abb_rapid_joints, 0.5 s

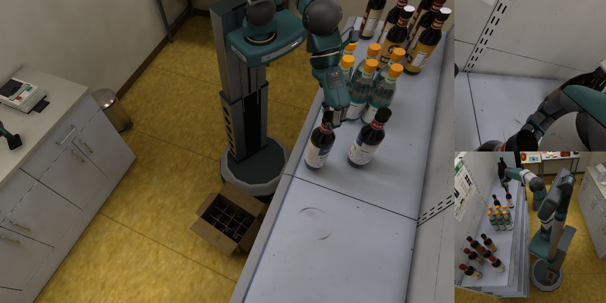R joints 20 15 88 40 1, 621 -185 1513, -1 2 -100, 94 -35 -1, 25, tips 15 26 124, 21 67 125, 5 65 125. Torso joints 970. Base. Camera 900 -599 2104, -49 21 -85, 53 84 -10
MoveAbsJ [19.7,15.3,88.5,40.0,1.2], vmax, fine, tool0;
g_MoveTo 25.2;
Set_thumb [14.6,25.8,124.2];
Set_index [20.6,66.8,125.2];
Set_middle [4.7,65.2,125.4];
Set_torso [969.8];
Set_base [0.0,0.0,0.0];

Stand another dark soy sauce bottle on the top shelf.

MoveAbsJ [18.7,16.1,88.4,38.7,1.7], vmax, fine, tool0;
g_MoveTo 10.0;
Set_thumb [18.3,56.8,112.2];
Set_index [20.0,45.8,117.3];
Set_middle [5.0,55.2,121.4];
